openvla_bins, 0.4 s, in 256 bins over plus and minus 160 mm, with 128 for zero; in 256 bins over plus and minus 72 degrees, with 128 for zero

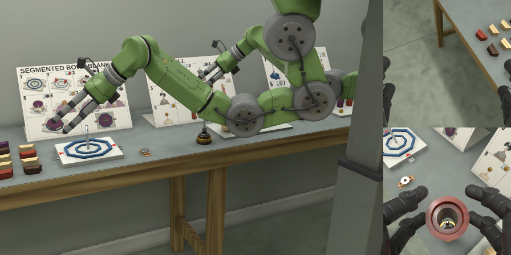R 45 -174 1556, -73 56 40, 25 -33 91, 42, tips 18 -29 146, 18 29 146, -18 31 147, -18 -32 147. L -317 -34 1095, -75 61 24, 3 -34 94, 126, tips 18 74 147, 18 -74 147, -18 -74 147, -18 74 147. Base. Camera 603, 2 -94 -34

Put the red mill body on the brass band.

127 174 145 128 128 128 85 128 128 128 128 128 128 128 126 127 128 130 127 128 128 128 128 128 128 255 128 128 128 128 128 128 128 128 128 128 128 128 128 128 128
